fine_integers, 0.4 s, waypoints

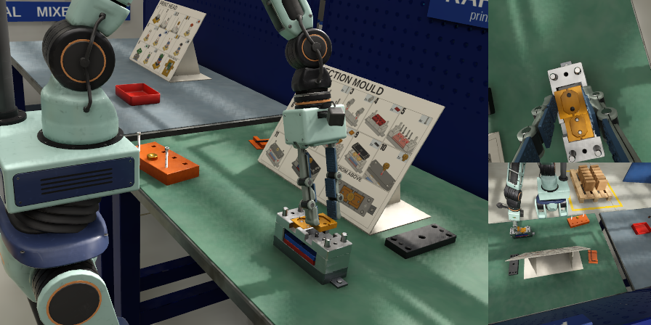R 365 -295 115, 0 -33 -94, -100 -2 0, 38. Base. Camera -236 -913 548, 52 76 -39, 84 -54 8
36474,-29487,11451,20553,-20202,3455,3822,0,0,0

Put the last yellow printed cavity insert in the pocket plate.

36372,-30021,10773,20446,-20205,3560,2848,9,-13,0
